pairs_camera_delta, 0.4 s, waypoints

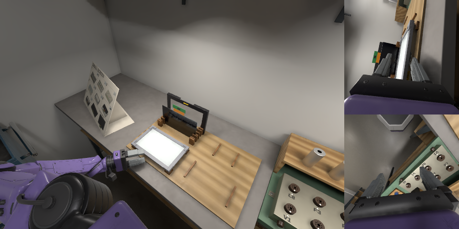R 442 349 302, 0 74 67, -23 -65 73, 94. L -143 198 748, 95 -13 28, -7 80 60, 53. Base. Camera 703, 0 -74 -67

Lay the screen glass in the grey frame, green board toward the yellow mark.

R: position x=+0 y=+0 z=+0 | L: position x=-36 y=+5 z=-16 rotation rx=+8.0 ry=+4.6 rz=+15.8 grip=-34
